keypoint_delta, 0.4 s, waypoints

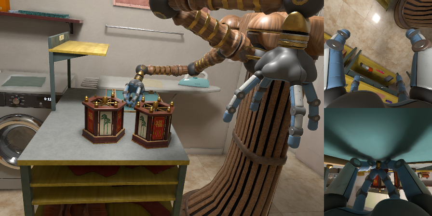R -153 509 1481, -16 64 -75, 60 -54 -59, 11, tips 0 -20 177, 19 3 176, 1 11 172, -12 -1 173. L 297 203 570, 0 100 0, -2 0 100, 195, tips 0 110 179, 110 0 179, 0 -110 179, -110 0 179. Base. Camera 544, 3 33 94, 99 -10 0

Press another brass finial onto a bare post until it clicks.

R501502505508494495494506507t500507496i491490495m499498499r501501500 L500500500 B500500500
